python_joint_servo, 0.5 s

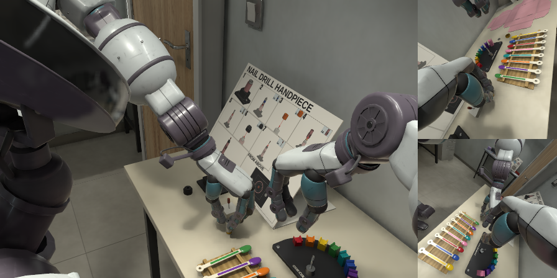R joints 139 55 -86 126 116 -62 -21, 543 -64 196, 1 -1 -100, 0 100 -1, 17, tips 21 39 153, 34 77 155, 9 77 154. L joints -3 134 27 139 63 -21 51, 543 121 46, -1 0 -100, -64 76 1, 4, tips 21 -43 153, 34 -67 155, 9 -68 155. Torso joints 280. Camera 155 -376 628, 48 72 -51, 84 -55 1
right.servo_j([2.424, 0.961, -1.506, 2.196, 2.028, -1.087, -0.362])
right.gripper.move(0.017)
right.move_thumb(0.021, 0.039, 0.153)
right.move_index(0.034, 0.077, 0.155)
right.move_middle(0.009, 0.077, 0.154)
left.servo_j([-0.048, 2.336, 0.467, 2.431, 1.107, -0.374, 0.887])
left.gripper.move(0.004)
left.move_thumb(0.021, -0.043, 0.153)
left.move_index(0.034, -0.067, 0.155)
left.move_middle(0.009, -0.068, 0.155)
torso.move(0.280)

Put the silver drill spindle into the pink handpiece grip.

right.servo_j([2.424, 0.962, -1.505, 2.198, 2.028, -1.087, -0.362])
right.move_index(0.034, 0.078, 0.155)
right.move_middle(0.009, 0.078, 0.154)
left.servo_j([-0.020, 2.339, 0.464, 2.436, 1.141, -0.378, 0.882])
left.gripper.move(0.000)
left.move_thumb(0.022, -0.048, 0.152)
left.move_middle(0.009, -0.066, 0.153)
